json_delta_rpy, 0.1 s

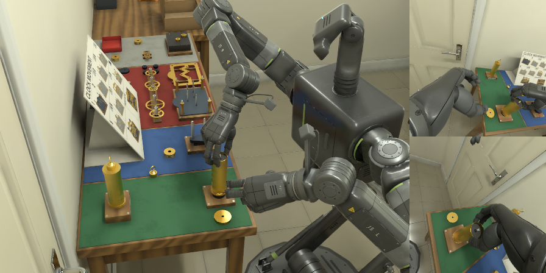R 375 -42 158, 2 -2 -100, 87 49 1, 37, tips 15 20 124, 24 71 125, 6 73 125, -10 43 56, -22 42 51. L 414 175 262, -4 -77 -64, -100 5 0, 56, tips 15 -11 124, 23 -82 126, 6 -83 125, -10 -40 66, -21 -39 60. Base. Camera 795 825 969, -31 -73 -61, -92 40 0

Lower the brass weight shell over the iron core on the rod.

{"right": {"position": {"x": 0.2, "y": 0.3, "z": 0.3}, "grip": 0.23}}
